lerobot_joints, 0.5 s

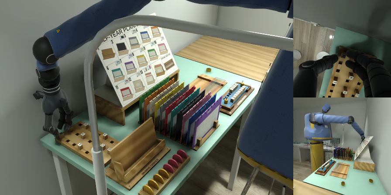R joints 93 -17 -125 56 -60 21 -120, 824 290 67, 0 0 -100, 31 -95 0, 20, tips 0 -22 176, 15 20 178, -15 20 178. Torso joints 814. Base. Camera -74 765 856, 56 -61 -56, -74 -67 0
{"j1.pos": 93.0, "j2.pos": -16.9, "j3.pos": -125.3, "j4.pos": 56.4, "j5.pos": -59.9, "j6.pos": 21.3, "j7.pos": -119.8, "grip.pos": 13, "thumb_x.pos": 0.0, "thumb_y.pos": -22.0, "thumb_z.pos": 176.3, "index_x.pos": 15.2, "index_y.pos": 20.2, "index_z.pos": 177.5, "middle_x.pos": -15.2, "middle_y.pos": 20.4, "middle_z.pos": 177.9, "t1.pos": 814.2, "forward.pos": 0.0, "left.pos": 0.0, "turn_left.pos": 0.0}

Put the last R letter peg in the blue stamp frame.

{"j1.pos": 90.9, "j2.pos": -16.7, "j3.pos": -123.7, "j4.pos": 54.8, "j5.pos": -61.4, "j6.pos": 19.2, "j7.pos": -121.9, "grip.pos": 13, "thumb_x.pos": 0.0, "thumb_y.pos": -22.1, "thumb_z.pos": 176.3, "index_x.pos": 15.2, "index_y.pos": 20.3, "index_z.pos": 177.5, "middle_x.pos": -15.2, "middle_y.pos": 19.8, "middle_z.pos": 178.0, "t1.pos": 813.4, "forward.pos": 0.1, "left.pos": 0.0, "turn_left.pos": 0.0}
